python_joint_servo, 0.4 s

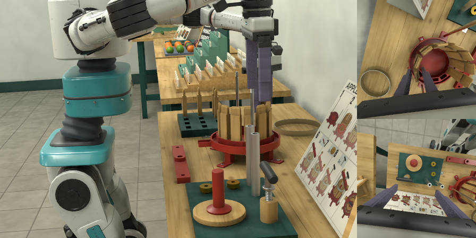R joints 113 67 -98 94 100 -102 27, 450 -400 303, 0 0 -100, -1 100 0, 128. L joints 90 10 -98 65 -87 83 -5, 549 47 144, 0 0 -100, -86 -51 0, 34. Torso joints 376. Base. Camera 229 -1552 554, 3 97 -26, 100 -4 -5
right.servo_j([1.977, 1.163, -1.717, 1.633, 1.748, -1.784, 0.469])
right.gripper.move(0.128)
left.servo_j([1.569, 0.179, -1.703, 1.130, -1.517, 1.451, -0.083])
left.gripper.move(0.034)
torso.move(0.376)
base.move(0.000, 0.000, 0.000)

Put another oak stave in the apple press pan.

left.servo_j([1.584, 0.182, -1.695, 1.135, -1.509, 1.466, -0.081])
left.gripper.move(0.036)
